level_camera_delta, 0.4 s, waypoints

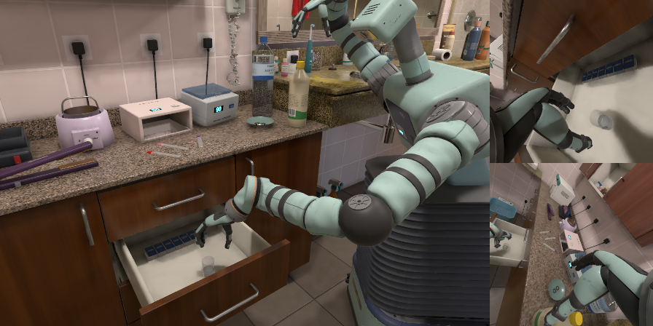R 201 27 1011, 0 100 0, -100 0 9, 81, tips 13 -10 103, 18 89 104, 3 90 105. L -86 548 683, -9 99 -6, 99 8 -11, 55, tips 13 -5 105, 17 -72 105, 3 -72 105. Camera 673, 0 41 91, 100 1 0

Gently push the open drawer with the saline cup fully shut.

R500500500500500500500 L520481486494500509478t500488500i500513500m500513500
